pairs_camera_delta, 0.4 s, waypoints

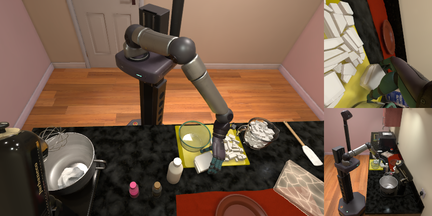R 220 255 861, -53 65 53, 33 74 -58, 94, tips 15 -8 124, 21 101 126, 4 101 126, -13 101 122, -28 101 104. Camera 827, 6 -67 -74

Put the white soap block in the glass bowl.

position x=+0 y=+0 z=+1 grip=-7 thumb thumb_x=+0 thumb_y=+4 thumb_z=+0 index index_x=+0 index_y=-2 index_z=+0 middle middle_x=+0 middle_y=-4 middle_z=+0 ring ring_x=+0 ring_y=-4 ring_z=+0 little little_x=+0 little_y=-3 little_z=+1
